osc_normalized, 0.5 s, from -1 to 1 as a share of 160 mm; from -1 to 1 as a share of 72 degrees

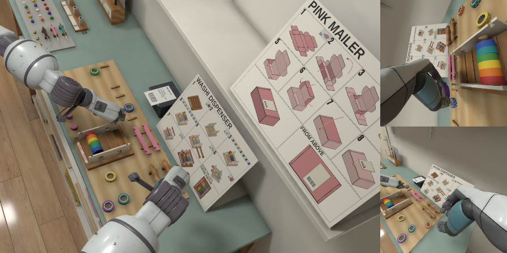R 754 -346 295, -12 29 -95, 92 40 0, 26, tips 21 35 153, 30 81 155, 6 81 155. L 792 112 105, 50 42 -75, -66 75 -1, 19, tips 21 -30 153, 23 -85 155, 9 -55 80. Base. Camera 403 -839 1388, 39 48 -79, 88 -45 16

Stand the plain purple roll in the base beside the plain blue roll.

[0.000, 0.000, 0.000, 0.000, 0.000, 0.000, 0.56, 0.000, 0.000, 0.000, 0.000, 0.000, 0.000, 0.000, 0.000, 0.000, -0.312, -0.329, 0.138, -0.328, 0.258, 0.246, 0.93, 0.000, 0.000, 0.000, 0.000, 0.000, 0.000, 0.000, -0.006, -0.002, 0.000, 0.000, 0.000]
